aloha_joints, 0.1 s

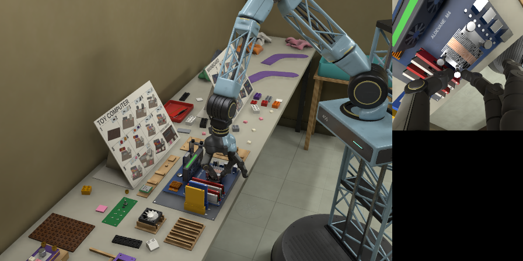R joints 39 45 40 121 -54 34 -137, 604 -57 67, -1 0 -100, -100 3 1, 13, tips 0 -19 175, 30 99 175, 0 16 178, -30 95 176. Torso joints 515. Camera 1098 1171 1015, -27 -82 -50, -95 30 1
[0.673, 0.789, 0.697, 2.110, -0.946, 0.600, -2.394, 0.08, 0.000, -0.019, 0.175, 0.030, 0.099, 0.175, 0.000, 0.016, 0.178, -0.030, 0.095, 0.176, 0.515]

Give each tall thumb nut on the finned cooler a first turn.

[0.672, 0.789, 0.696, 2.110, -0.945, 0.600, -2.391, 0.10, 0.000, -0.020, 0.174, 0.030, 0.099, 0.175, 0.000, 0.017, 0.177, -0.030, 0.095, 0.177, 0.515]
